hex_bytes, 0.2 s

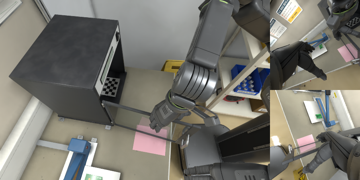R 108 453 147, 41 90 14, -84 44 -31, 81, tips 13 -17 100, 18 95 100, 3 96 102, -10 96 99, -23 94 81. L 153 355 2, 0 100 0, 100 0 0, 81, tips 13 10 103, 18 -89 104, 3 -89 105, -11 -90 102, -24 -88 86. Camera 728, -2 86 50, 100 2 0

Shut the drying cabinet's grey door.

6A47238798587C287B000800800800800800800800800800800800800800800800800800800800800800000800800800800800800800800800800800800800800800
